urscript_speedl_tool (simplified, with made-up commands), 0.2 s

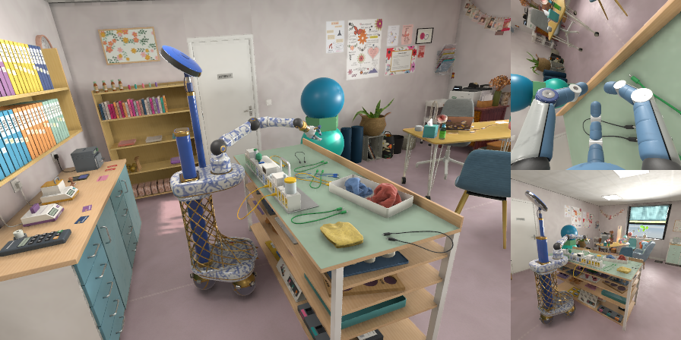R 448 569 2080, 69 58 43, -49 82 -31, 30, tips 0 -22 146, 20 11 147, -20 12 147. Base. Camera 1660, -3 36 93, 100 8 0

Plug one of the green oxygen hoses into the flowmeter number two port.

speedl(in_tool([-0.016, 0.181, 0.103, 0.00, 0.00, 0.00]), a=5)
rq_move(201)
set_thumb([0.000, 0.000, 0.000])
set_index([0.000, 0.000, 0.000])
set_middle([0.000, 0.000, 0.000])
set_base([0.000, 0.000, 0.00])
